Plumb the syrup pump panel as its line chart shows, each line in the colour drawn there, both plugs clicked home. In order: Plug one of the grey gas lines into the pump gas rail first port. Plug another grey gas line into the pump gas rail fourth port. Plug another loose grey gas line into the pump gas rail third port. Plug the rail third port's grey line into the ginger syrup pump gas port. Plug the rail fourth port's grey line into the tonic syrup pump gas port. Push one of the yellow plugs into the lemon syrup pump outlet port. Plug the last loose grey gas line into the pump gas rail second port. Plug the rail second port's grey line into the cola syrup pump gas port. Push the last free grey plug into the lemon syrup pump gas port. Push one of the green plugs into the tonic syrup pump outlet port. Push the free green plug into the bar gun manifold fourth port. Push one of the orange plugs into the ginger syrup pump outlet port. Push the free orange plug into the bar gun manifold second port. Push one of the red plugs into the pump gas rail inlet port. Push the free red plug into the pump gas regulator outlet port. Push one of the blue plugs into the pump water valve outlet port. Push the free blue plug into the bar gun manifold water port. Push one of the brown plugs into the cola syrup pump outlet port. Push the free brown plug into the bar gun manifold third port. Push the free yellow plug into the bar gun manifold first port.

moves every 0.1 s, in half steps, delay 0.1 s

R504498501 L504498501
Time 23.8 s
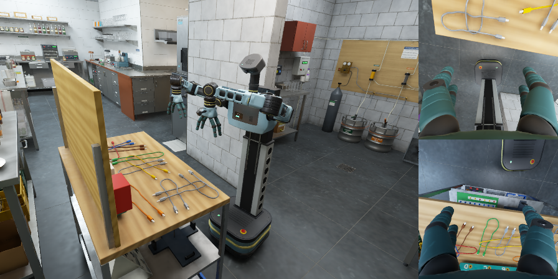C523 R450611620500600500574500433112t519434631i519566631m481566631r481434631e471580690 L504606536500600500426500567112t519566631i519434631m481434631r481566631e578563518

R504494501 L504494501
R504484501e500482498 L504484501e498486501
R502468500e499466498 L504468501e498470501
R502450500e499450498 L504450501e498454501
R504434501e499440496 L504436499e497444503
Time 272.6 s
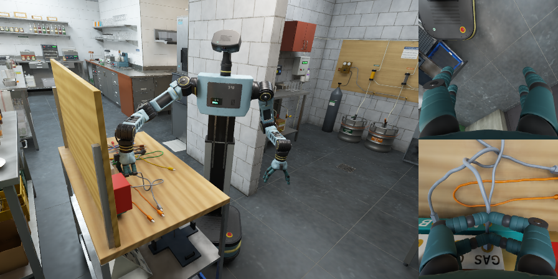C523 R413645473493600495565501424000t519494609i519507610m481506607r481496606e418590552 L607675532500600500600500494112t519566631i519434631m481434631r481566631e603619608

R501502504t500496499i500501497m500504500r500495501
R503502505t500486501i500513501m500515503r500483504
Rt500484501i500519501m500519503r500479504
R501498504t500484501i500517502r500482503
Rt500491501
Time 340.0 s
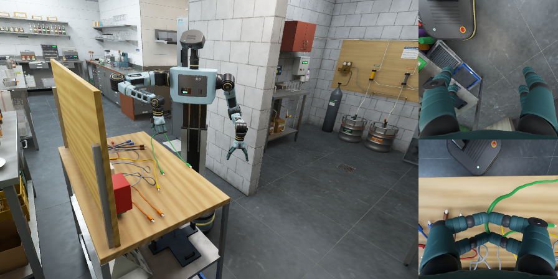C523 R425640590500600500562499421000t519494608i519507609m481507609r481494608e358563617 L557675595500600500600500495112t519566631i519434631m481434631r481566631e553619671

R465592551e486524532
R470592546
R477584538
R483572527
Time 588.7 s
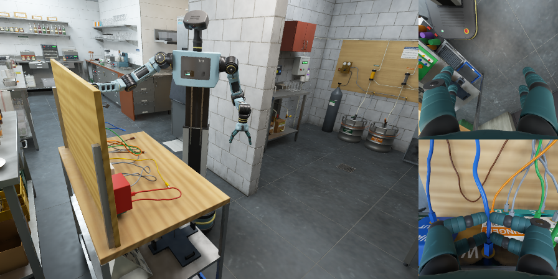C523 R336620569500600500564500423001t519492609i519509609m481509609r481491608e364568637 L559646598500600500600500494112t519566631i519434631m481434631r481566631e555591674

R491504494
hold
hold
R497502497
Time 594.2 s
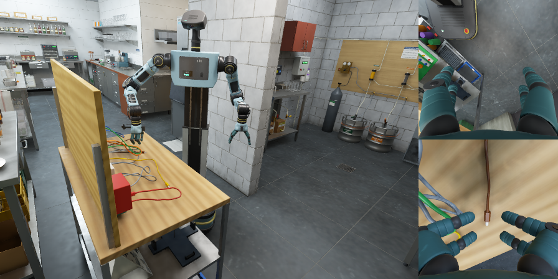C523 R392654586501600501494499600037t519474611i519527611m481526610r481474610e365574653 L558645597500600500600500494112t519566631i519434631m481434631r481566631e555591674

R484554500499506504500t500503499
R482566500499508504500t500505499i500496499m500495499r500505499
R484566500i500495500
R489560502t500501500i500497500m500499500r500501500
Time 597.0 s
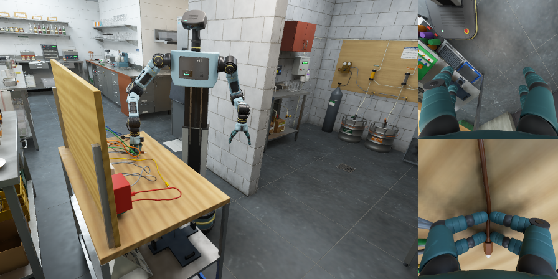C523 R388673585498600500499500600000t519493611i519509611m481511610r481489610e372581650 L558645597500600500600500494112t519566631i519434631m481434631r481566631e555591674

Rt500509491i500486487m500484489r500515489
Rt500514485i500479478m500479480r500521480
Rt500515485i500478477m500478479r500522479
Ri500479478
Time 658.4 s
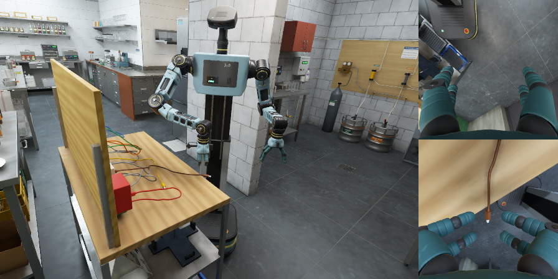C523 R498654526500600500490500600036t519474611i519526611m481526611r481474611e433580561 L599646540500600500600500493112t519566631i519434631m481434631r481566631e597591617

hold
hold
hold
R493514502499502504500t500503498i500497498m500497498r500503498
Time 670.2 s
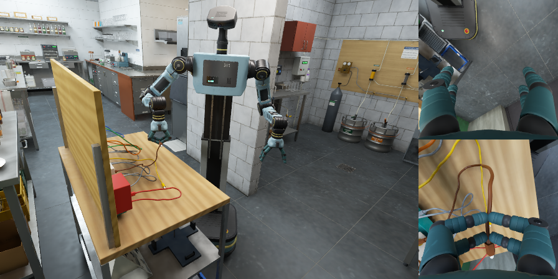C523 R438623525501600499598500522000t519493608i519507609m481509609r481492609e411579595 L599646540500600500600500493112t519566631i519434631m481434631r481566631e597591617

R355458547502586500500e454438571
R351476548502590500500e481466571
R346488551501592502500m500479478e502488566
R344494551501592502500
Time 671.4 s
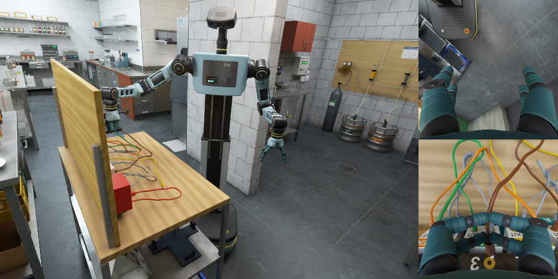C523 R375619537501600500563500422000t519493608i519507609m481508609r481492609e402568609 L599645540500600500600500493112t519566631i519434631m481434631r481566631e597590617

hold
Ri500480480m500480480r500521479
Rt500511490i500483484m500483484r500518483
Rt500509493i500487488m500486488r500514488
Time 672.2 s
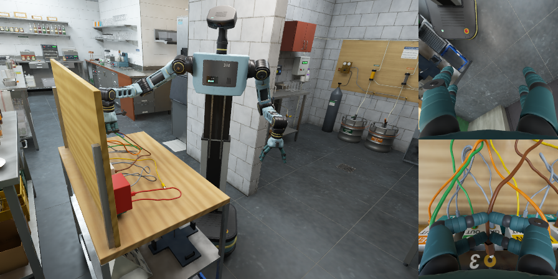C523 R373619535500600500562500421000t519493608i519507609m481509609r481491610e402567606 L599645540500600500600500493112t519566631i519434631m481434631r481566631e597590617

R505498503
hold
hold
hold
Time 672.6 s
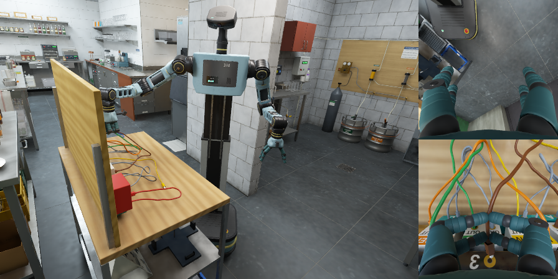C523 R374619535500600500562500422000t519493608i519507609m481509609r481491610e402567606 L599645540500600500600500493112t519566631i519434631m481434631r481566631e597590617

hold
R500498498500504500500
R497496495500510500500
R494496490500514502500
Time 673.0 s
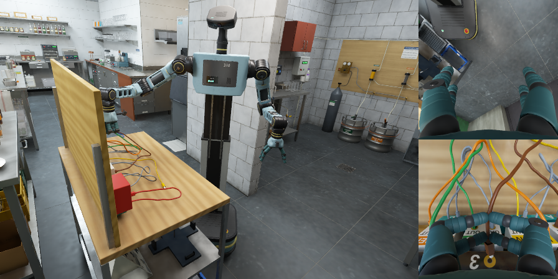C523 R374619535500600500561500421000t519493608i519507609m481509609r481491610e402567606 L599645540500600500600500493112t519566631i519434631m481434631r481566631e597590617

R492496490500512502500
R492498492
R491500494
R491502494
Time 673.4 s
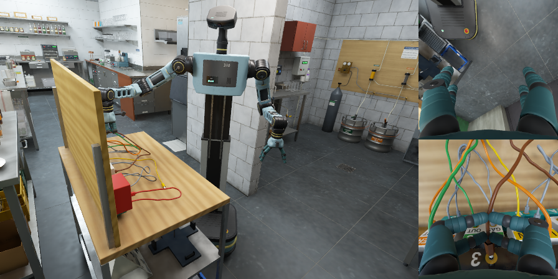C523 R372619533499600500556500417000t519493608i519507609m481509609r481491610e401567604 L599645540500600500600500493112t519566631i519434631m481434631r481566631e597590617

R491504494
R492502492
R492498492
R492498492
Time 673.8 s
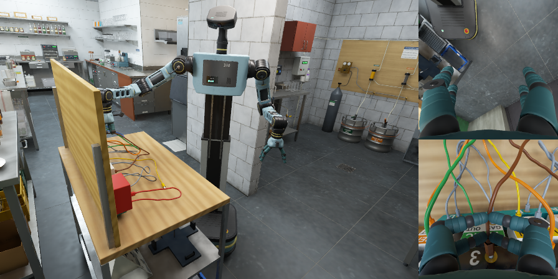C523 R371620532499600500556500417000t519493608i519507609m481509609r481491610e401567602 L599645540500600500600500493112t519566631i519434631m481434631r481566631e597590617

R488496489t500508494i500487489m500487490r500514488
R486498488t500509492i500485486m500485487r500516485
R484500488t500511491i500483484m500483485r500518483
R484500488t500512489i500481481m500481482r500520480
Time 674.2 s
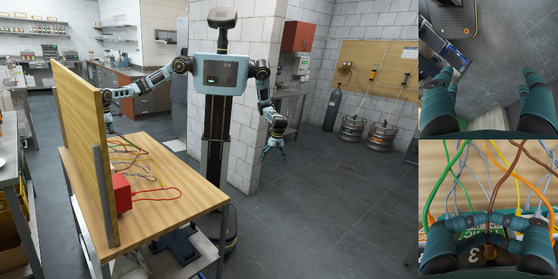C523 R369620530499600500556500417000t519493608i519507609m481509609r481491610e401566600 L599645540500600500600500493112t519566631i519434631m481434631r481566631e597590617

R482500488t500513488i500480479m500480480r500521478
R481500485i500479478m500479479r500522477
R477502484t500514487
R476502482
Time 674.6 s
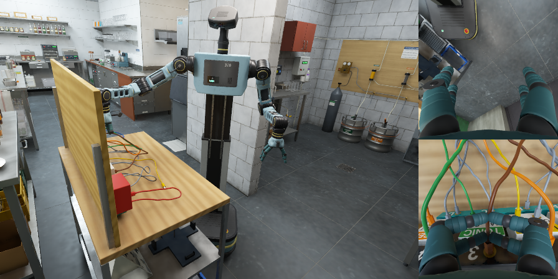C523 R368619530499600500556500417000t519493608i519507609m481508609r481491610e401566599 L600646541500600500600500493112t519566631i519434631m481434631r481566631e597590617

R478500482
R474500481
R470500478
R467500476
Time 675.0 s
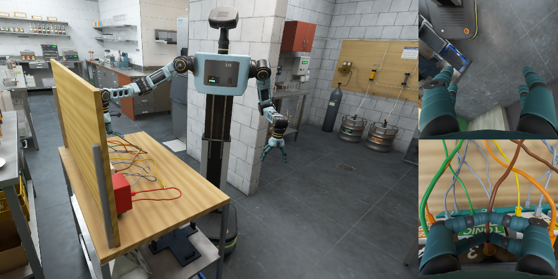C523 R368619529499600500556501417000t519494608i519507609m481508609r481491610e400565597 L600646541500600500600500493112t519566631i519434631m481434631r481566631e597590617

R492508492
hold
Rt500512489i500481481m500481482r500520480
R490506491
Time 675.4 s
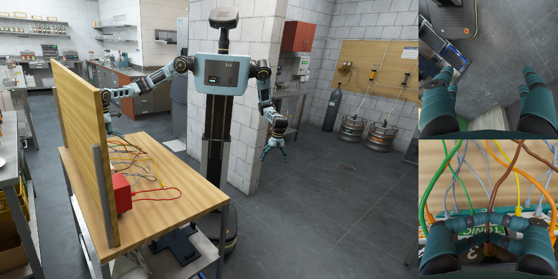C523 R368620529498600499556501417000t519494608i519507609m481508609r481491610e400566597 L600645541500600500600500494112t519566631i519434631m481434631r481566631e597591616

hold
Rt500513488i500481480m500481481r500521479
Ri500480479m500480480r500521478
hold
R491504494t500510491i500483483m500483484r500518482
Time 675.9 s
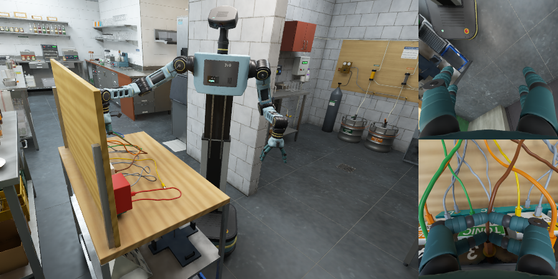C523 R368620529498600499556500417000t519493608i519507609m481508609r481491610e400566598 L600646541500600500600500493112t519566631i519434631m481434631r481566631e597590616

R495502495t500498498i500497494m500496495r500505493
R497502497t500485502i500514501m500513501r500488500
Rt500483503i500519502m500518503r500483502
Rt500481503i500520502m500520503r500482502
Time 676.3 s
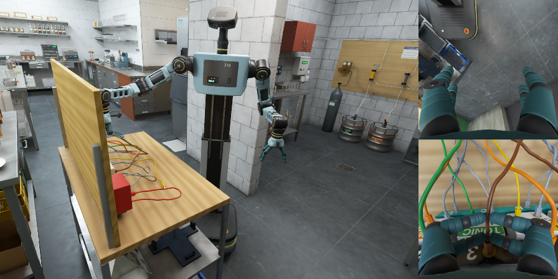C523 R368620529498600499556500417011t519485609i519512609m481513608r481486609e400566598 L599645541500600500600500494112t519566631i519434631m481434631r481566631e597590617

R502496500t500491501i500511501m500512502
R505492503t500497500i500504500m500504500r500496500
R507490506
R507482506
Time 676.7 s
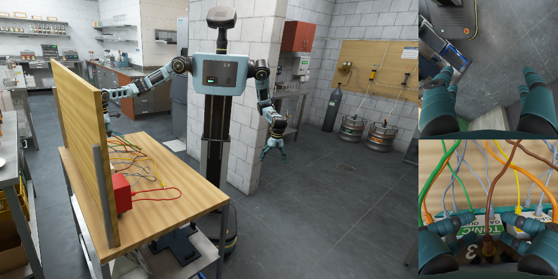C523 R367620528499600500556500417036t519474611i519526610m481526611r481474611e400565598 L599645540500600500600500494112t519566631i519434631m481434631r481566631e597590617

R508468508
R533458524500498498500
R574456551503496497500
R613466554503484497500
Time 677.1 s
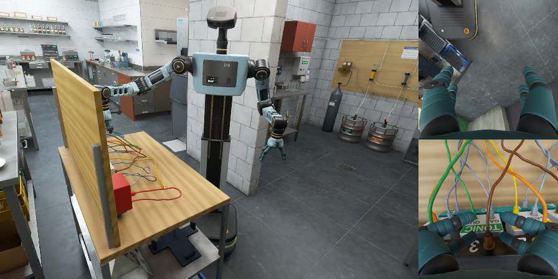C523 R370615530499600500556500417036t519474611i519526610m481526610r481474611e400565600 L599645540500600500600500493112t519566631i519434631m481434631r481566631e597590617

R637478531503464497500e508502553
R646494490501440496500e493486513
R646510451501422496500e483478469
R643518426501412496500e485486435
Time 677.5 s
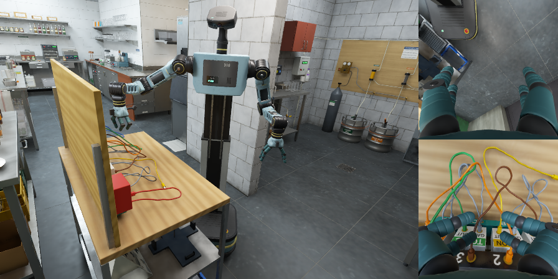C523 R389612535500600500569500428036t519474611i519526610m481526610r481474611e401566609 L599645541500600500600500494112t519566631i519434631m481434631r481566631e597590617

R640522414501408496500e499504411
R638520412499408496500e516524401
R638520412497408495500e536538395
R640518412497406495500e549544392
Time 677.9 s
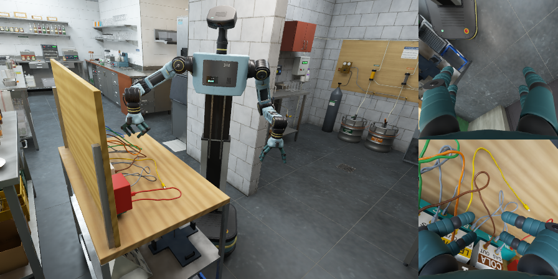C523 R411615522500600502595500470036t519474611i519526610m481526610r481474611e400565597 L599645540500600500600500493112t519566631i519434631m481434631r481566631e597590617

R640520412497406497500
R631538416497412497500
R617566425496426499500
R590600443496446499500
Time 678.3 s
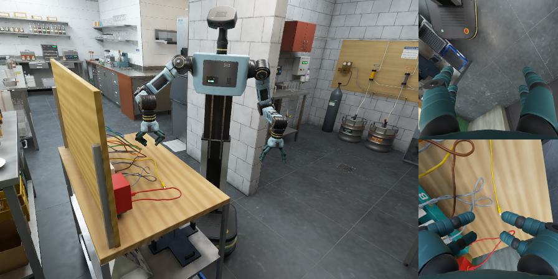C523 R436621506501600502596498527036t519474611i519526610m481526610r481474611e409572579 L599645540500600500600500493112t519566631i519434631m481434631r481566631e597591617

R562630466496468499500
R537636484
R522626495
R513600497
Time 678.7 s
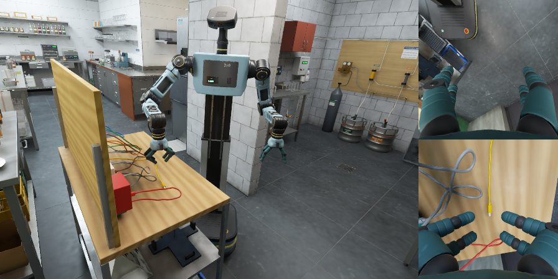C523 R446641500501600502590498544036t519474611i519526610m481526610r481474611e419578571 L599646540500600500600500493112t519566631i519434631m481434631r481566631e597590617

R509576498
R506550499
hold
R501510502
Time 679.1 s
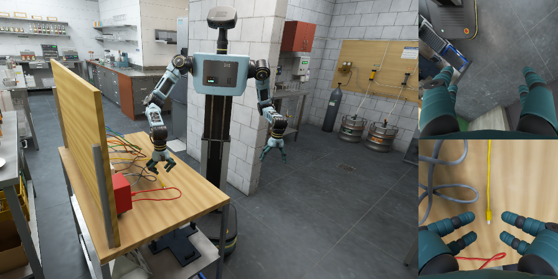C523 R448653499501600502589498545036t519474611i519526610m481526610r481474611e425581570 L599646540500600500600500494112t519566631i519434631m481434631r481566631e597590617

hold
hold
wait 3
R498500501
hold
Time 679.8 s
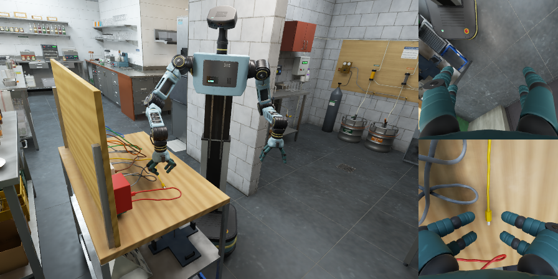C523 R448654499501600501589498545036t519474611i519526610m481526610r481474611e425581570 L599646540500600500600500493112t519566631i519434631m481434631r481566631e597590617

hold
R500498502
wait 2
R500502502t500501499i500499499m500499499r500501499
R498514508t500504499i500496499m500496499r500504499
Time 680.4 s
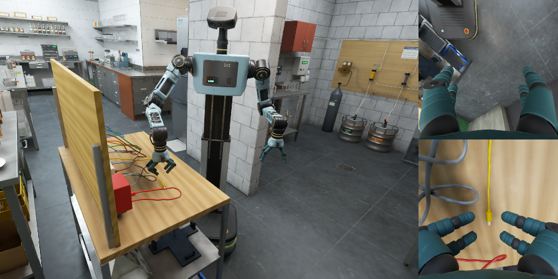C523 R448654499501600501589498545036t519474611i519526610m481526610r481474611e425581570 L599646540500600500600500493112t519566631i519434631m481434631r481566631e597590617

R497532514501498502500t500504499i500496499m500496499r500504499
R493554519t500504499i500496499m500496499
R492568523501496504500t500503499r500503499
R493568519t500504498i500493497m500494497r500507497
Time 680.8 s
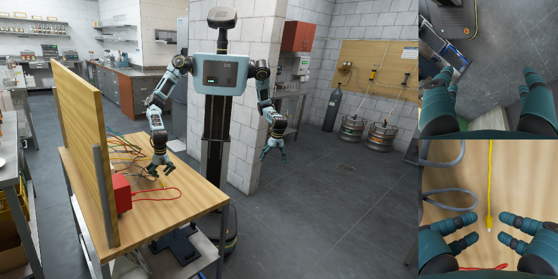C523 R447658501501600502589499545029t519478609i519523609m481523609r481477610e426582570 L599645540500600500600500493112t519566631i519434631m481434631r481566631e597590617

R496560516t500503500i500497500m500497500r500504500
R498548508t500504498i500493497m500493497r500507497
R501538506t500499501i500500501m500500501r500500501
R500524502t500500501
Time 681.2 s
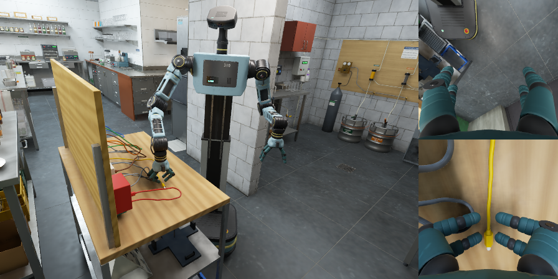C523 R446670503499600502589500547018t519482608i519517607m481517607r481483608e429584570 L599646540500600500600500493112t519566631i519434631m481434631r481566631e597590617

R500516502t500499502
Rm500501501
hold
hold
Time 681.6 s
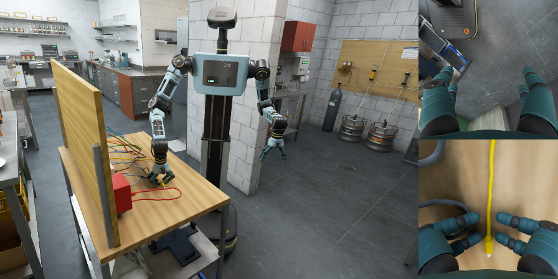C523 R446673503499600502589500547021t519481609i519518609m481519609r481482609e431584569 L599646540500600500600500493112t519566631i519434631m481434631r481566631e597590617

hold
Rt500502500i500498500m500498500r500502500
Rt500505500i500495500m500495500r500505500
Rt500505500
Rt500505500i500495500m500495500r500505500
Rt500505500i500495500m500495500r500505500
Rt500505500i500495500m500495500r500505500
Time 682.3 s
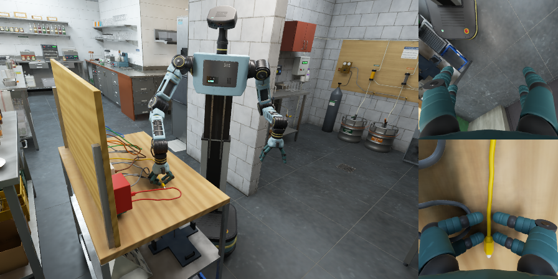C523 R446673503499600502589500546011t519486609i519514609m481514609r481486609e431585569 L599646540500600500600500493112t519566631i519434631m481434631r481566631e597591617

Rt500505500i500495500m500495500r500505500
Rt500505500i500495500m500499500r500503500
Rt500505500i500495500r500500499
Rm500500499
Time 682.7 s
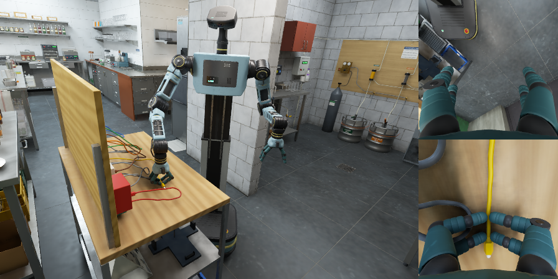C523 R446673503499600502589500546001t519492610i519509609m481511610r481490610e431584569 L599645540500600500600500493112t519566631i519434631m481434631r481566631e597590617

Rt500505496i500493495m500493495r500507495
Rt500510490i500485486m500484487r500516487
R501502502t500515484i500479477m500478479r500522479
Ri500479477m500478478r500522478
